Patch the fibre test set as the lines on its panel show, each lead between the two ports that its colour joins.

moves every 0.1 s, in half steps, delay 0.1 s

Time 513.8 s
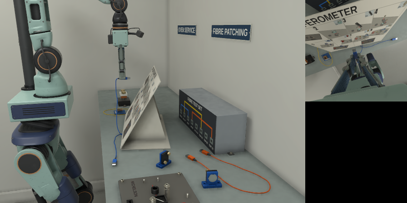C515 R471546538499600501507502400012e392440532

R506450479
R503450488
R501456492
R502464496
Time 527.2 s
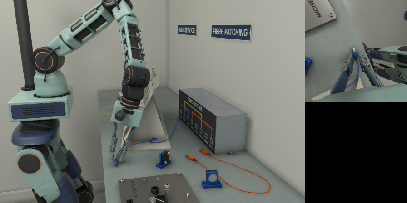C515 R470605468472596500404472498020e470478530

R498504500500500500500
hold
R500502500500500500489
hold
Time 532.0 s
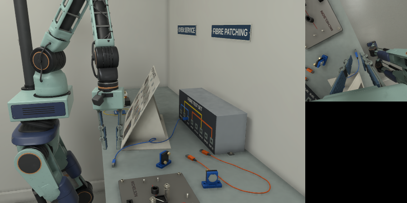C515 R467591462500600500400500499031e446456518

hold
R498506504501500492489
R495512507500500484500
R491518509499500476500
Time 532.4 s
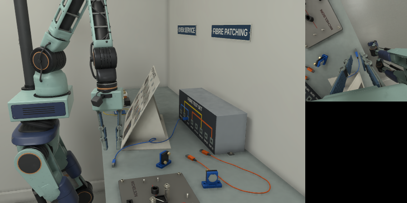C515 R467592462504600500400504499026e445456517

R491524513501500470500
R491528513500502468500
R493532513500502468500
R499536510501500474500
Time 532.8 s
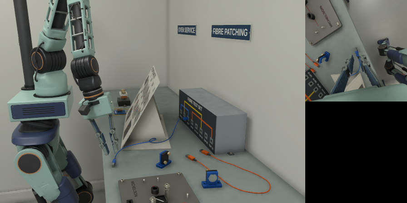C515 R465598465525597500403525500020e434453506

R503540508500500480500
R507534505501500488500
R506524501
R506514501500500498500
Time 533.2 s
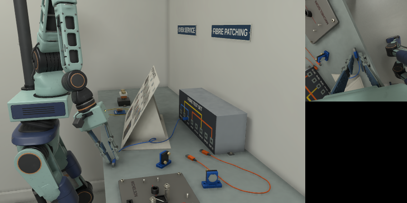C515 R466605467537593500407537500020e428456492

hold
hold
R502504500500500500489
hold
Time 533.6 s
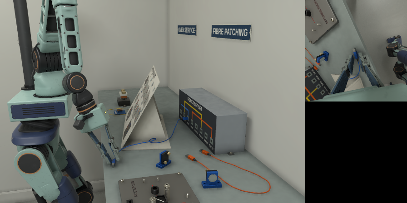C515 R466606467538593500407538500020e429457491

hold
R502500498
hold
hold
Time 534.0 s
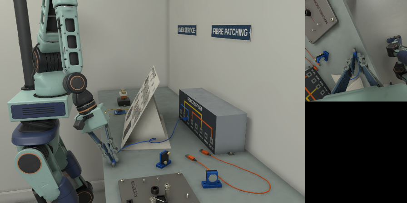C515 R466606467538593500407538500011e429458491

R502500500501500508497
R504500500502500514500
R506500501500504520500
R506500501501506526500
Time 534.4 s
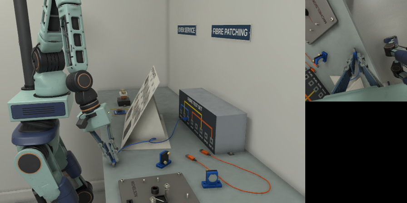C515 R467606467531595500405531501010e430457493

R508500501501510530500
R508500501502512532500e583520575
R508500499502514534500e583532571
R508500497502516534500
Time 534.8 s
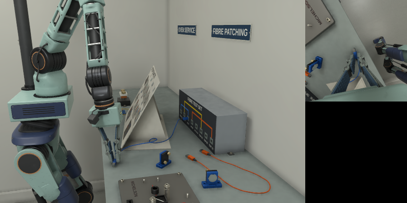C515 R468606467509600500401509508010e446459507

R508502499504516534500
R506502499504514534500
R506502497506512536500
R508504499506508534500
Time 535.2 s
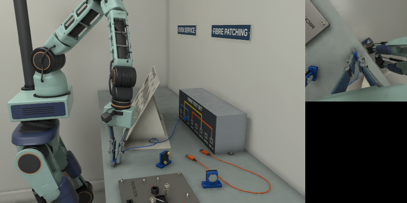C515 R470606466482598504403482519010e462470519

R508504499506506534500
R506504499508502533500
R506504497508500531500
R504502498505500528500
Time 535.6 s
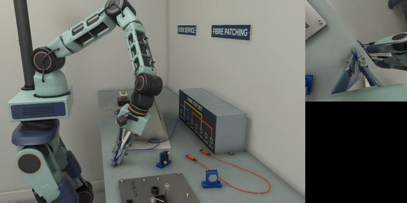C515 R471606466457590510412456520009e474484521

R502500500504500520500
R502500500503500512511
R504498500
R506498499
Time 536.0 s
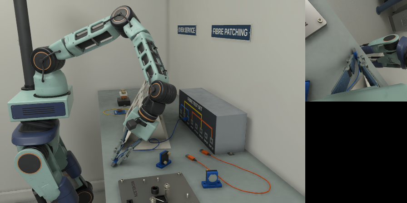C515 R472606466445583512419444519013e478494520

R508498499500500500500
R508498497
R508496497
R508494497500500498500
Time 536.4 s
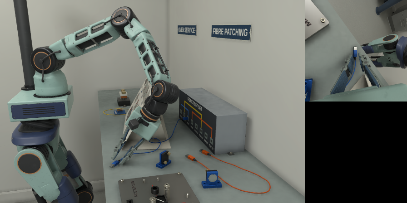C515 R474605465445583512419444518021e479495520

R504484500499500494500
R500474498497500488511
R494470499496500480500
R492470499495500474500
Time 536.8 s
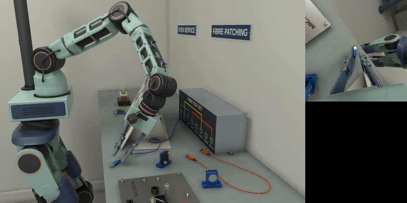C515 R474601465451586511416450519028e477491520

R492472497492500469500
R492474497492500465500
R490476497492500465500
R489478495492500467500
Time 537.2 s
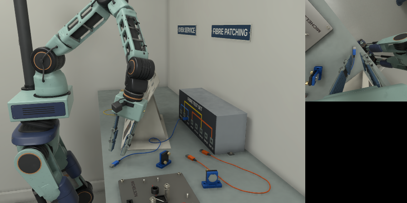C515 R472595465474596506406473521032e467474523

R490482497493500471500
R492484497493500475500
R494488497496500480500
R496492498498500486500
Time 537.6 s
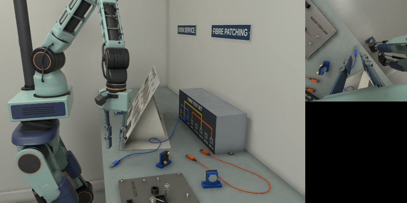C515 R470592464495600501403495522032e453460522

hold
R500498500500500498500
hold
hold
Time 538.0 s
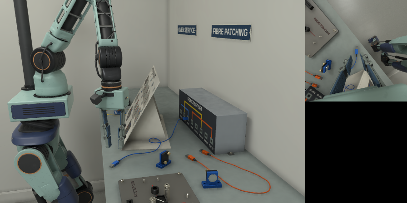C515 R470591464500600500402500522032e448457521

R500504502500506500500
R500508502500512500500
R500512504500518500500
R500514504500524500500
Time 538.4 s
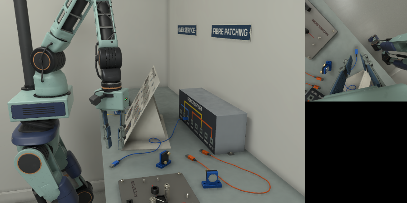C515 R470592464500600500404500528032e449457521

R500520504500526500500
R500526504500526500500
R500532504500522500500
R500538504500514500500
